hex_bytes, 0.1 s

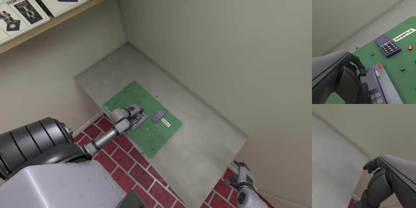R 416 758 -90, 0 100 0, 70 0 71, 96, tips 15 -12 123, 26 105 124, 5 106 125, -16 106 122, -40 102 103. L -131 852 263, 4 100 -3, -62 0 -79, 7, tips 15 -31 108, 22 -62 110, 5 -43 74, -11 -40 66, -27 -38 60. Base. Head 45 68. Camera 889, 0 92 38, 100 0 0

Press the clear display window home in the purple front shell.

8008008008008008000008008008008008008008008008008008008008008008007FE803816800800800EDD800800800800800800800800800800800800800800800800800800800800
